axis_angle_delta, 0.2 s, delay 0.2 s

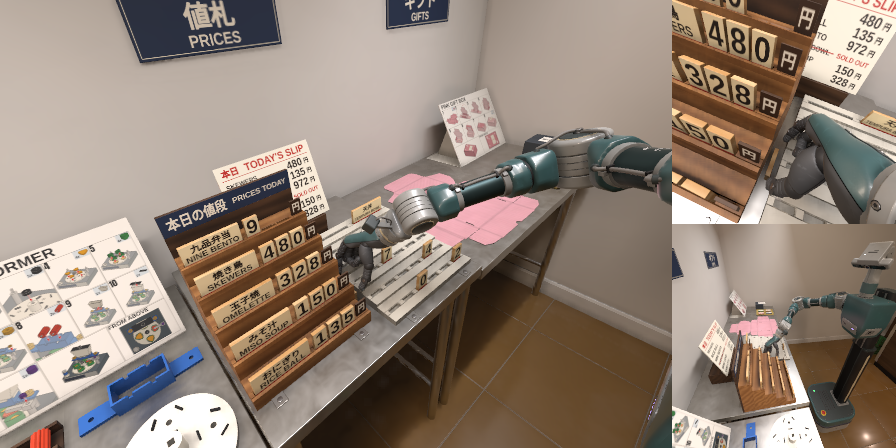R 576 -38 28, -1 39 -92, 100 3 0, 41, tips 15 8 124, 15 85 125, 6 44 74, -10 40 66, -21 39 59. Base. Camera 152 292 519, 68 -49 -54, -63 -77 -9

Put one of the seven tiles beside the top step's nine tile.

position: 0.0 0.6 -0.9; rotation: -1.00 0.07 0.01 3.7; gripper: 4.2; thumb: 0.0 0.0 0.0; index: 0.0 0.0 0.0; middle: 0.0 0.0 0.0; ring: 0.0 0.0 0.0; little: 0.0 0.0 0.0
base: 0.0 0.0 0.0
